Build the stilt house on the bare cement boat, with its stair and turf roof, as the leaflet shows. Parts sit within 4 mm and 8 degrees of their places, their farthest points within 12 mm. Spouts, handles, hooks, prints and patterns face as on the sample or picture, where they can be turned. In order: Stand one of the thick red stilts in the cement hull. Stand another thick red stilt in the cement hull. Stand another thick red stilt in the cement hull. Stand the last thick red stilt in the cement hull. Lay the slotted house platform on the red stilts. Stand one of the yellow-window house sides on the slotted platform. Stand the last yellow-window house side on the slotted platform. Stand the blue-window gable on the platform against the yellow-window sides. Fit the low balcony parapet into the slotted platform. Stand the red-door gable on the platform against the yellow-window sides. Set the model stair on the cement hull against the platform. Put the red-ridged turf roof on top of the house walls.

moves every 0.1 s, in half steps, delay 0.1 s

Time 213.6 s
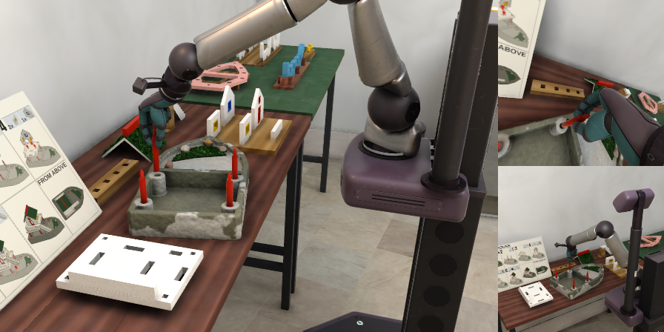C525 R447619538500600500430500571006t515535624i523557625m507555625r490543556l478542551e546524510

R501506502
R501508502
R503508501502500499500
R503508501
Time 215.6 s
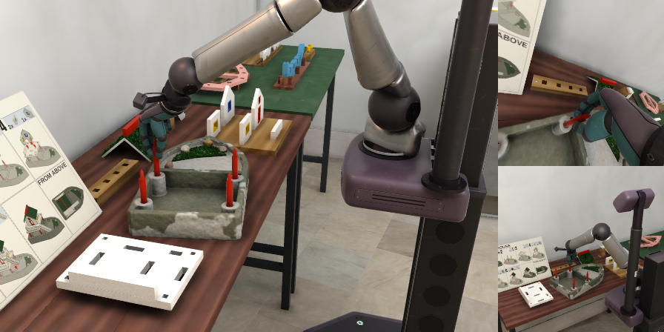C525 R447627538500600502430499572006t515535624i523556625m507555625r490543556l478542551e542528507

R503524501
R503524501
R503524501
R504524500
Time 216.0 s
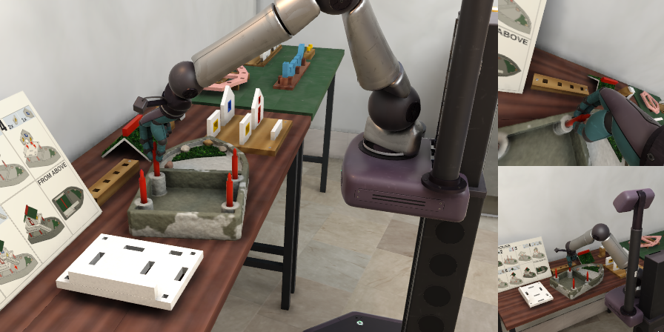C525 R447629538500600502430499571006t515535624i523556625m507555625r490543556l478542551e541529507

R504524500
R504522500t501511497i500497499
R504520500
hold
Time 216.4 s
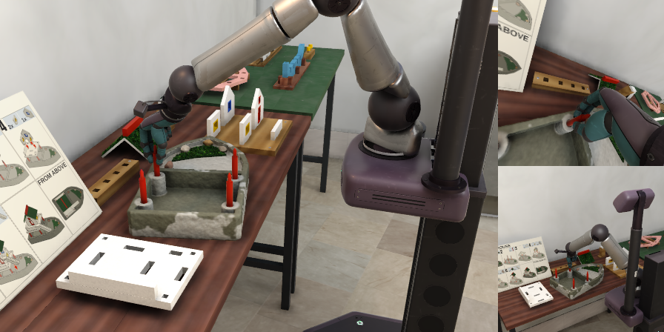C525 R447631538500600502430499571006t515535624i524556625m507555625r490543556l478542551e540529506

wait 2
R503508501
R503502501
R501498502
R501494502
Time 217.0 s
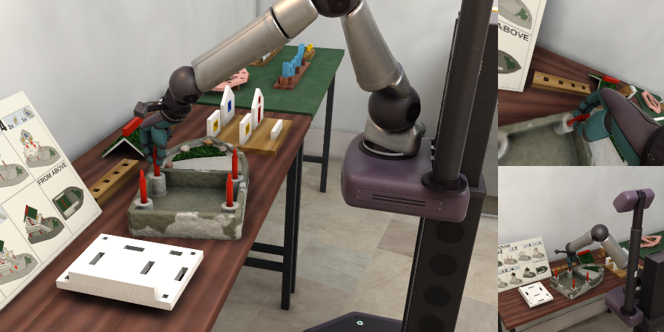C525 R447631538501600502430499572006t516535624i524557625m507555625r490543556l478542551e540529506

R501494502
Rt501508498m499495498
Rt500503499i500499500m500498499
Rt500499500i500501500m500501500
Rt500497500i500503500m500503500
Rt500495500i500505500m500505500
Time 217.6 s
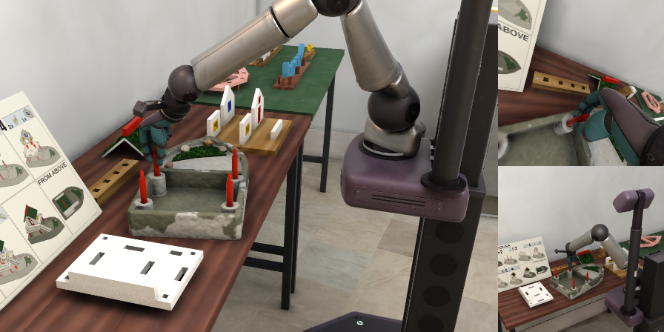C525 R447630538501600502430499572009t516533624i524558625m507556625r490543556l478542551e541529506

Rt500491500i500509500m500513500r500500503l500500503
Rt500494500m500510500r500499504l500499503
Rr500498507l501498506
Rr500499504l500499504
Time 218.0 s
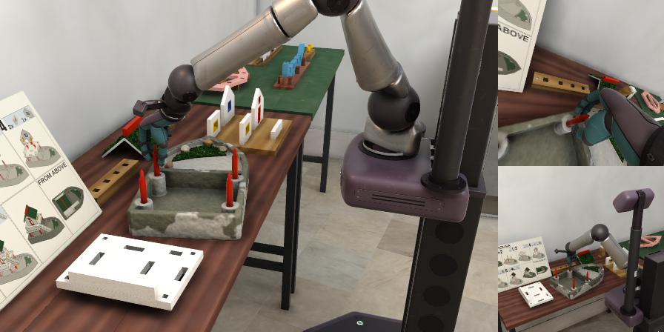C525 R447630538501600502430499571026t515526624i524566625m507568625r490542559l478541554e541529506

Rr500501504l500500503
Rr500500502l500500502
Rr500500502
Ri499501500
Rr500499501l501500501
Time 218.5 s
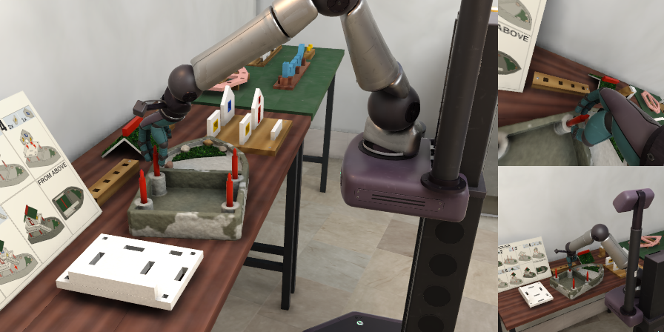C525 R447630538501600502430499571028t515525624i523568625m507568625r490540565l479540559e541529506

Rr500499501
Rl500499501
Rr500500501l500499501
R503496501
R503480501
R503460501
R503434501
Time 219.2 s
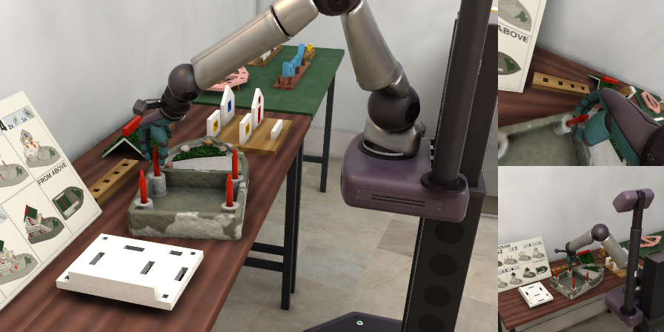C525 R447628538501600502430499571028t515525624i523568625m507568625r490540566l479539560e542528507

R503414501t500496500i500504500m500504500
R502408495500496500500
R502412484499490498500
R501428465499478498500
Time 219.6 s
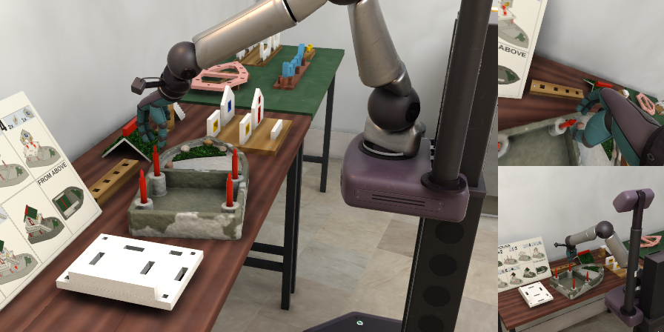C525 R447615537501600502429499570035t515522624i523572625m507572625r490540566l479539560e547523511

R500444446499466496500
R500462431497458497500
R498476421497452497500
R499490416497450497500
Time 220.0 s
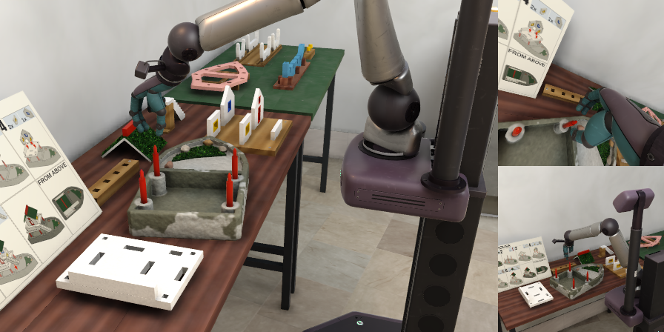C525 R447608527502600501416501554036t515522624i523572625m507572625r490540566l479539560e552520515

R498498415497448497500
R498504415497448497500
R500508414496448495500
R500512414498448494500
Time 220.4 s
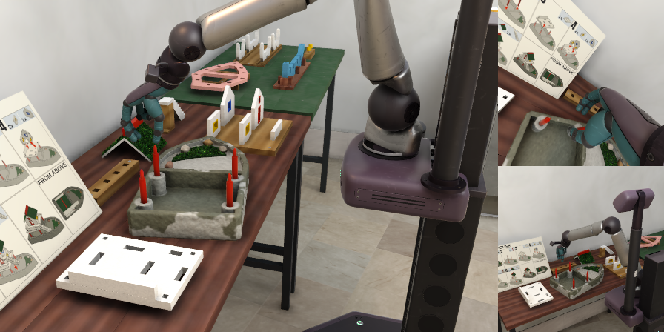C525 R446608513504600501404504529036t515522624i523572625m507572625r490540566l479539560e552519518

R500514414498448494500
R498516415499448496500
R498518415499448496500
R500522414499450496500
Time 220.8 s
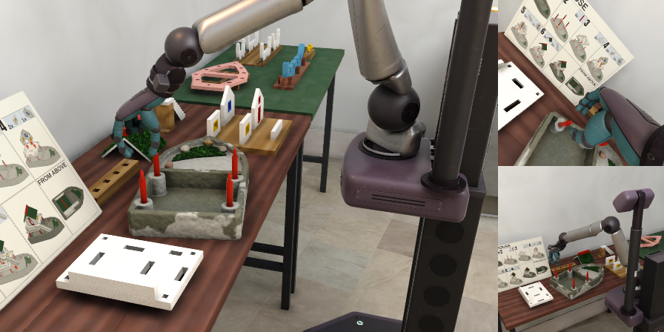C525 R446611500507600502400507500036t515522624i523572625m507572625r490540566l479539560e548520520

R499524412499450496500
R500524414499448496500
R498524415499448496500
R498524415500448496500
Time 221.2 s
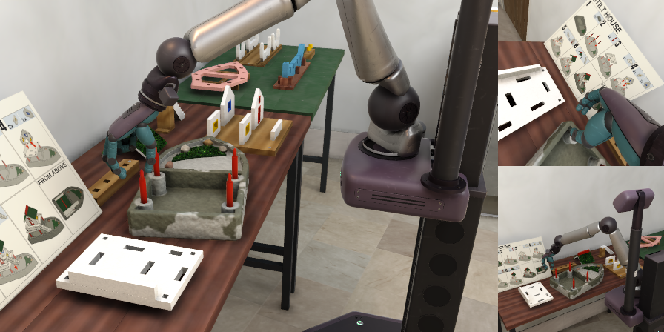C525 R445615486509600504404510473036t515522624i523572625m507572625r490540566l479539560e541523522

R499526412500448496500
R499526412500448496500
R500526414500448496500
R500526414500450496500
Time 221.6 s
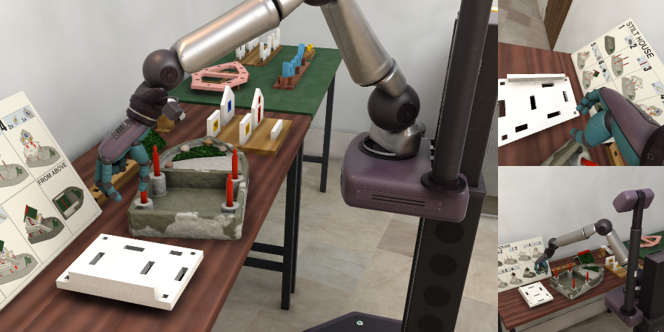C525 R445619472510599508416513447036t515522624i523572625m507572625r490540566l479539560e533529522

R500528414500450496500
R500528414500450496500
R499528412503448497500
R499530412503448497500
